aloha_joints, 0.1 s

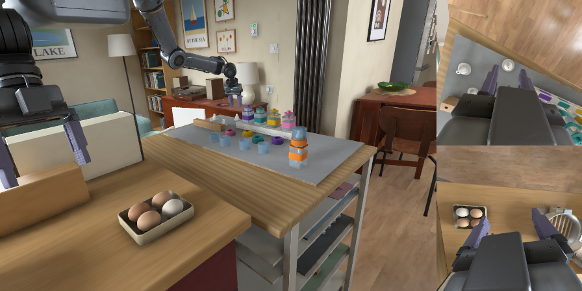R joints -11 -8 20 130 -12 -97 -10, 385 -342 279, 33 -9 -94, -2 -100 9, 94. L joints -17 29 71 58 -39 -59 61, 80 809 104, -1 27 -96, 100 3 0, 45. Torso joints 714. Base. Camera 805 -491 436, -52 77 -37, 84 53 -7
[-0.292, 0.514, 1.234, 1.009, -0.684, -1.029, 1.071, 0.48, -0.200, -0.146, 0.352, 2.274, -0.214, -1.690, -0.177, 1.00, 0.714, 0.000, 0.000, 0.000]

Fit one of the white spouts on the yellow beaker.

[-0.326, 0.529, 1.152, 0.942, -0.640, -0.889, 1.008, 0.48, -0.202, -0.144, 0.351, 2.272, -0.215, -1.686, -0.174, 1.00, 0.716, 0.000, 0.000, 0.000]
